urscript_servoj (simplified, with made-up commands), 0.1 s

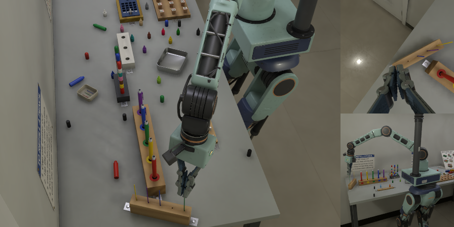R joints -52 55 8 62 -10 52 13, 425 575 951, 14 15 -98, 75 -66 0, 2. Torso joints 397. Base. Camera 599 1131 1921, -16 -63 -76, -97 24 0
servoj([-0.9106, 0.9557, 0.1366, 1.0885, -0.1760, 0.9033, 0.2271])
rq_move(251)
set_torso([0.397])
set_base([0.000, 0.000, 0.0000])

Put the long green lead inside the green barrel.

servoj([-0.8903, 0.8749, 0.1464, 1.1048, -0.1666, 0.9697, 0.2069])
rq_move(255)
